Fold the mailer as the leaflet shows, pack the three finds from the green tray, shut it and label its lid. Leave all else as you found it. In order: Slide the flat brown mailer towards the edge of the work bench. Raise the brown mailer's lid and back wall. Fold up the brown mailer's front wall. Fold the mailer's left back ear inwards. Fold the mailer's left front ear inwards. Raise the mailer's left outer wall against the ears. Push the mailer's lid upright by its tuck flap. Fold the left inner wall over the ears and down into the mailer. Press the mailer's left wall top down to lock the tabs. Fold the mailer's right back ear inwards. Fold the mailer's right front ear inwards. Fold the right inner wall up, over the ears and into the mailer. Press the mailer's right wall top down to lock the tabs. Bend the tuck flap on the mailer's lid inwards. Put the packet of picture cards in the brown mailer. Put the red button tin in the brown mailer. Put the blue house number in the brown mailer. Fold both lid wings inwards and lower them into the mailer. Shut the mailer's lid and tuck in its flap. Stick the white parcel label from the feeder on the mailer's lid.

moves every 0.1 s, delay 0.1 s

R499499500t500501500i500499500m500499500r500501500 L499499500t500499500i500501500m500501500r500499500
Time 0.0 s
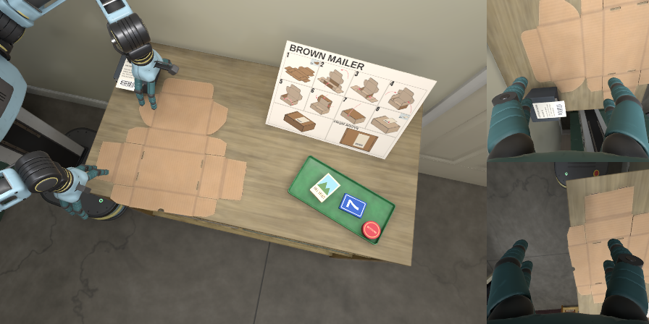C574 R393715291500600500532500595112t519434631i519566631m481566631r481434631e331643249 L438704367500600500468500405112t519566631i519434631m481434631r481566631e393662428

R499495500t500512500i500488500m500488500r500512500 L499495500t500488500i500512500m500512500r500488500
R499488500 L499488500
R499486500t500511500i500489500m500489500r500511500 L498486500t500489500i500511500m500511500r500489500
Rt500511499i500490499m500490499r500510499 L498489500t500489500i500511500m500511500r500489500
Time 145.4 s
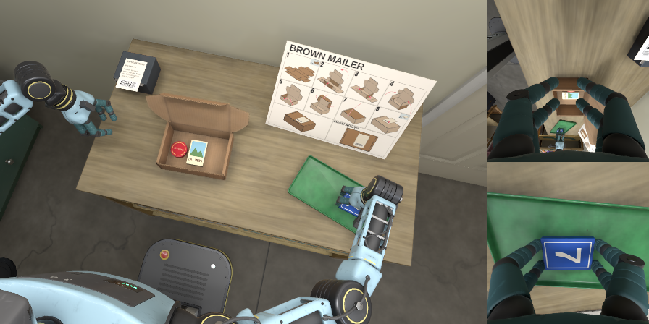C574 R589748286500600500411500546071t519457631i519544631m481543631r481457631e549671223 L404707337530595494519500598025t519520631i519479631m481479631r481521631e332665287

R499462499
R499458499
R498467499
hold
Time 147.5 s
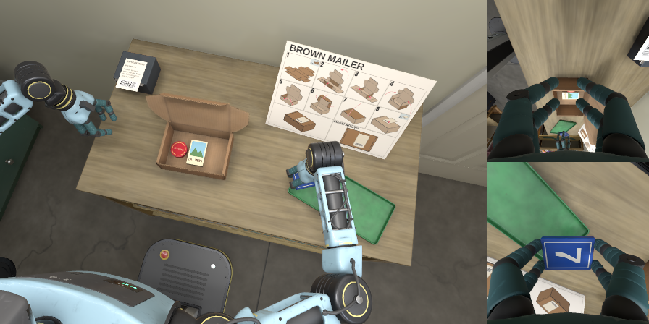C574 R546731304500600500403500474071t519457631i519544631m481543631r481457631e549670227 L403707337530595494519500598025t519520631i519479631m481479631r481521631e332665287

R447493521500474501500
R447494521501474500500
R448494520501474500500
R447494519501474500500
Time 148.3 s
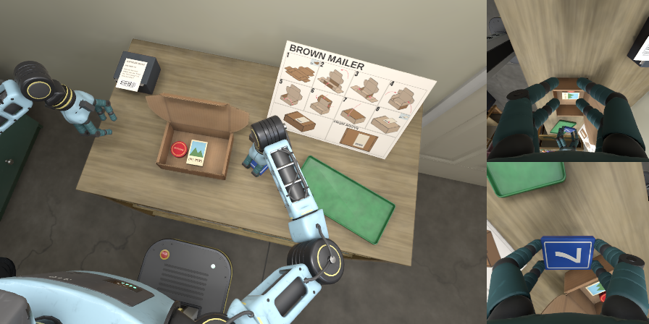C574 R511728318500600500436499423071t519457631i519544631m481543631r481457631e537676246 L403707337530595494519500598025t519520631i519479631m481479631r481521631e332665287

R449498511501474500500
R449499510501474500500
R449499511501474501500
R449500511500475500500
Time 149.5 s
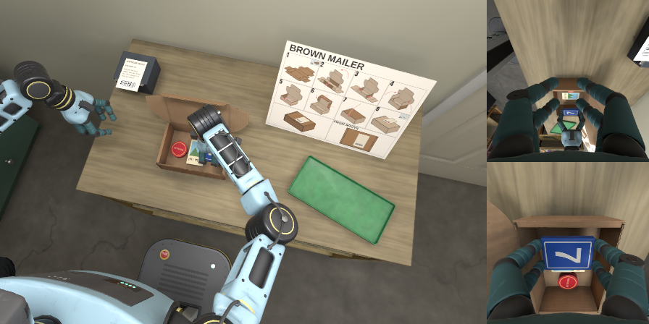C574 R477739328499600500483500401071t519457631i519544631m481543631r481457631e515679261 L403707337530595494519500598025t519520631i519479631m481479631r481521631e332665287

R501533499
R501526499
R501520499
R501513498
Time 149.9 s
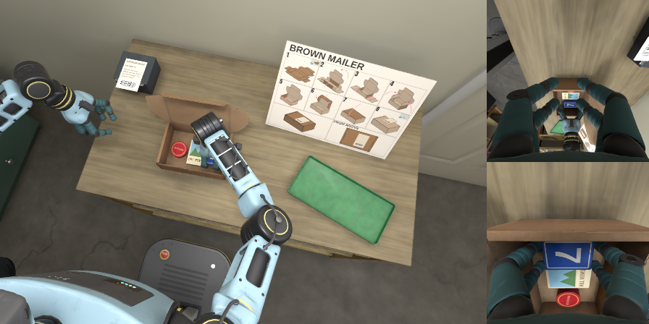C574 R477749328499600500483500401071t519457631i519544631m481543631r481457631e513682261 L403707337530595494519500598025t519520631i519479631m481479631r481521631e332665287

R500506498500500499500t500511499i500484499m500483498r500515499
Rt500504500i500495500m500494500r500505500
Rt500499500i500501500m500501500r500499500
R501499499t500497500i500503500m500503500r500497500
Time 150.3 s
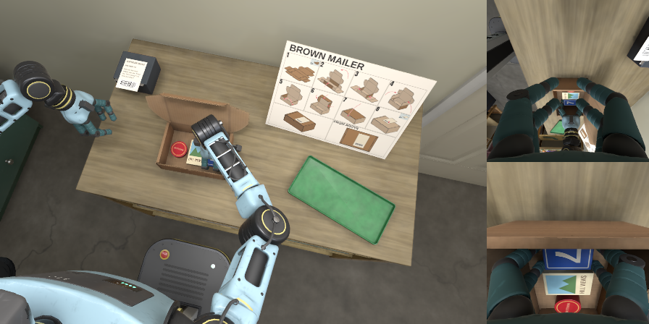C574 R477751328500600500483500401073t519456631i519545631m481545631r481456631e512682261 L403707337530595494519500598025t519520631i519479631m481479631r481521631e332665287

Rt500496500i500504500m500504500r500496500
hold
Rt500497500i500501500m500501500r500499500
Rm500501500
Rt500499500r500499500
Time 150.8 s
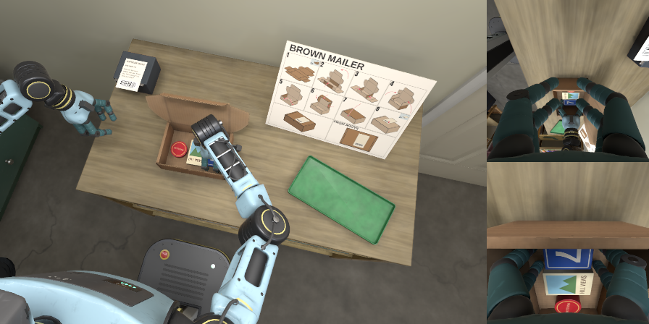C574 R477751328500600500483500401080t519451631i519548631m481548631r481453631e512682261 L403707337530595494519500598025t519520631i519479631m481479631r481521631e332665287

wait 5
R501500499
hold
hold
R501499498
hold
hold
R501484499
R500468499t500507501i500494500m500494500r500505500
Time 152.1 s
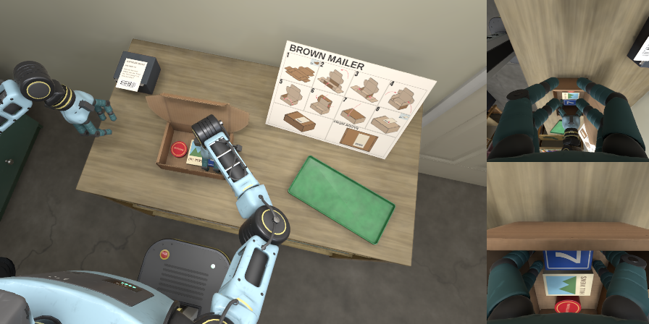C574 R477751328500600500483500401080t519451631i519548631m481548631r481452631e512682261 L403707337530595494519500598025t519520631i519479631m481479631r481521631e332665287

R500453497t500513501i500488500m500488500r500511500
R501446494500500501500t500512500r500511500
R506439492500500503500t500511500i500488500m500488500r500511500
R513435491500501507500t500511500i500488500m500488500r500511500
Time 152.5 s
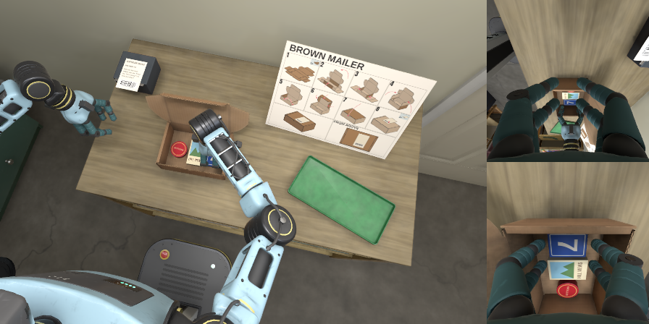C574 R477737327500600500483500401059t519463631i519538631m481538631r481461631e518678261 L403707337530595494519500598025t519520631i519479631m481479631r481521631e332665287

R527437494499501513500t500512500i500488500m500488500r500512500
R540442498499501519500t500511500i500488500m500488500r500512500 L503498501500499499500
R550447503498501524500t500506500i500494500m500494500r500506500 L515495515502495496500
R554451506499502526500t500504500i500494500m500494500r500506500 L528491530503490492500
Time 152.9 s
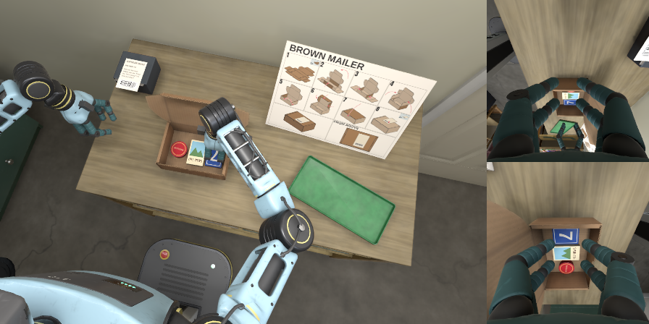C574 R483720326489599500482498402035t519475632i519526631m481526631r481472632e525675258 L403707337531595494519500598025t519520631i519479631m481479631r481521631e332665287

R554455511501504526500t500504499i500495499m500495499r500506499 L539489543504487489500
R552460517503507524500t500507498i500490497m500490497r500511497 L543488548504484487500
R542470527507511518500t499500500i500499500m500499500r500502500 L545487550504484486500
R531481535511516512500 L543487547505484486500
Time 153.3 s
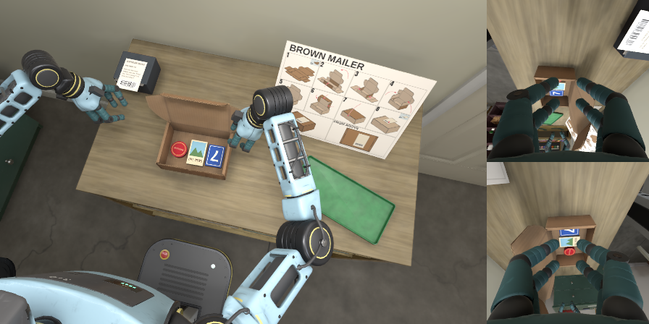C574 R500705329462593501480493402022t519481631i519519631m481519631r481480631e533670254 L413704349540592501507496600025t519520631i519479631m481479631r481521631e340667292

R519492542514519506500r500497501 L532490534504488490500
R511498542515520502500e497499505 L518494519
R505500532511515500500
Ri500501500
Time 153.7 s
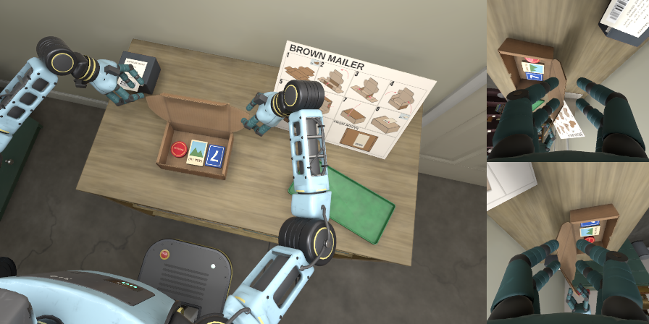C574 R508700343455586523461504408024t518480631i519520631m481520631r481480631e533669255 L425701362550586510492493599025t519520631i519479631m481479631r481521631e350667297

hold
R500500501
hold
hold
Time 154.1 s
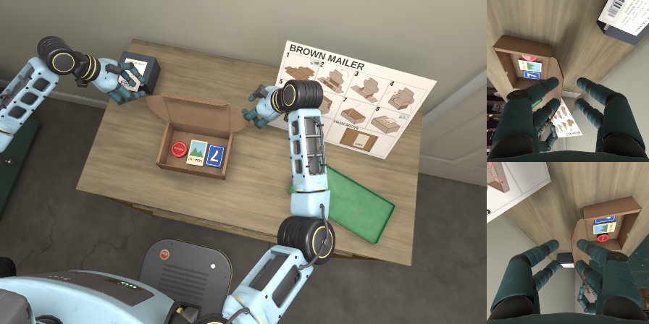C574 R509700346456585528456507410025t518480631i519521631m481520631r481480631e533668255 L425700362550586511491492599025t519520631i519479631m481479631r481521631e350667297

R493510498t501505500i500495500m500495500r500505500 L506509496t500496500i500505500m500504500r500495500
R486519498501501500500 L512519494
R482525497t500503500i500497500m500498500r500502500 L516525492t500496500i500505500m500504500r500495500
R482525497t500505498i500492497m500492497r500508497 L515525492t500499500i500503499r500497499
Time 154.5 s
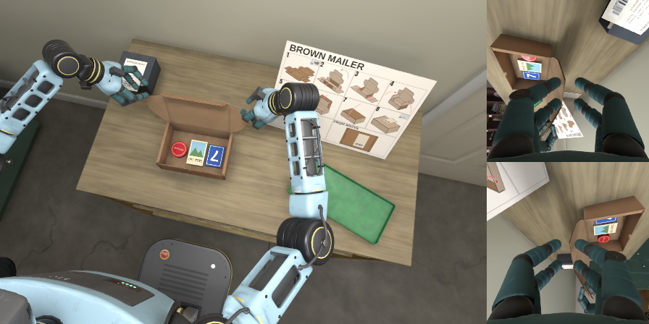C574 R506705346457585529455508411017t519484631i519517631m481516631r481483631e532671254 L428705361550586511491492599017t519517631i519484631m481483631r481516631e351669297

R483523497500500500500t500501500i500499500m500499500r500501500 L514523492t500494498i500511496m500511496r500489496
R484521497t500504498i500494498m500494498r500506498 L513522491t500498500i500504499m500503499r500496499e506507499
R488515498t500506498i500491497m500491497r500509497 L509515493t500494498i500509497m500509497r500491497
Rt500499501i500501501m500502501r500499501 L505508496t500502501i500495502m500496502r500505502
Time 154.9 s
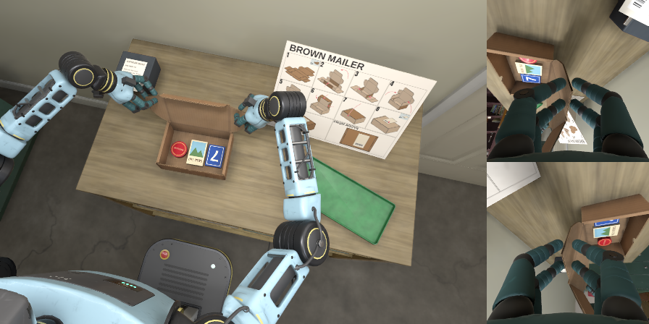C574 R501711346457585529455507411010t519487630i519513630m481512630r481487630e531674254 L432711359550586511491492599007t519513630i519490629m481489629r481510629e353672296

Rr500496502
Ri500500502m500505502r500495502 Lt500499501i500500502r500505502
Lt500497501i500502501
Li500504501
